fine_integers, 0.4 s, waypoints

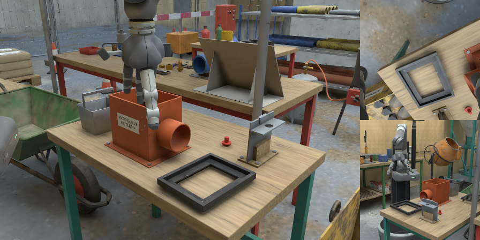R 523 -143 280, 0 0 -100, 0 100 0, 152, tips 0 -93 176, 30 124 157, 0 90 178, -30 124 157. Base. Camera 403 -894 545, 25 90 -37, 96 -27 -1
52326,-14320,27988,-3,31372,-14,15230,0,-9257,17596,3034,12443,15692,0,9013,17823,-3034,12443,15692,0,0,0

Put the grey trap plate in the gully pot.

52592,-14354,27828,-9,31413,-13,15230,0,-9233,17606,3034,12419,15728,0,9012,17824,-3034,12418,15728,8708,-171,-421
